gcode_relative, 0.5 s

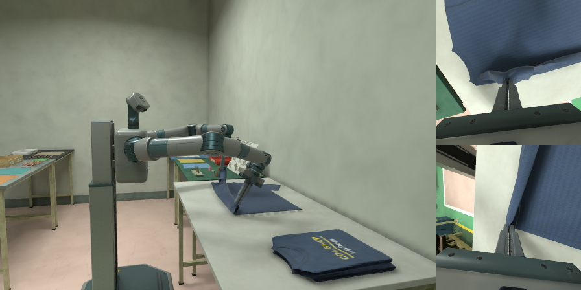R 575 -376 68, -52 0 -86, 86 0 -52, 4. L 624 111 157, -12 2 -99, -18 -98 0, 4. Base. Camera 96 -1785 520, 25 96 -11, 97 -25 1

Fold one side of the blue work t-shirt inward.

T1 G91 G1 X15.4 Y0.2 Z-10.8 A0.1 B7.9 C0.2 S0.0
T2 G91 G1 X46.5 Y-0.2 Z-41.6 A0.5 B2.6 C-9.0 S5.7
